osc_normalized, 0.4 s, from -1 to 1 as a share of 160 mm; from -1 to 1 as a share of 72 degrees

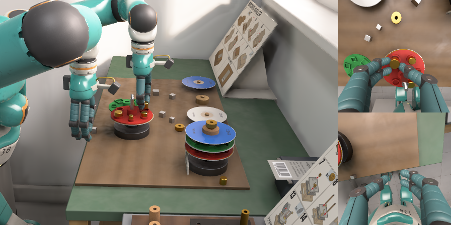R 333 -19 97, 0 -1 -100, -5 -100 1, 24, tips 0 -21 145, 12 20 147, -12 20 146. L 440 180 93, 1 3 -100, 2 -100 -3, 15, tips 0 17 145, 12 -17 147, -12 -13 146. Base. Camera 571 -882 567, -5 90 -43, 100 7 5

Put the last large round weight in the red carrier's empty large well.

[0.000, 0.000, 0.000, 0.000, 0.000, 0.000, 0.62, 0.000, 0.000, 0.000, 0.000, 0.000, 0.000, 0.000, 0.000, 0.000, 0.003, 0.003, -0.030, 0.003, 0.000, 0.000, 0.99, 0.000, 0.000, 0.000, 0.000, 0.000, 0.000, 0.000, 0.000, 0.000, 0.000, 0.000, 0.000]
